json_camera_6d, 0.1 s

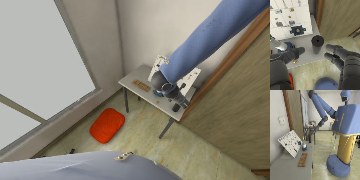R 313 62 652, 54 23 81, 55 64 -54, 62, tips 0 -43 169, 15 42 170, -15 42 171. Base. Camera 716, 0 -67 -74
{"arm": {"position": [0.313, 0.062, 0.652], "rotation": [0.643, -0.734, -0.219, 0.547, 0.640, -0.540], "gripper": 0.062, "thumb": [0.000, -0.043, 0.169], "index": [0.015, 0.042, 0.170], "middle": [-0.015, 0.042, 0.171]}, "base": [0.000, 0.000, 0.000]}

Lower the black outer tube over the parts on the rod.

{"arm": {"position": [0.323, 0.077, 0.657], "rotation": [0.579, -0.789, -0.206, 0.605, 0.585, -0.540], "gripper": 0.062, "thumb": [0.000, -0.043, 0.169], "index": [0.015, 0.042, 0.170], "middle": [-0.015, 0.042, 0.171]}, "base": [0.000, 0.000, 0.000]}
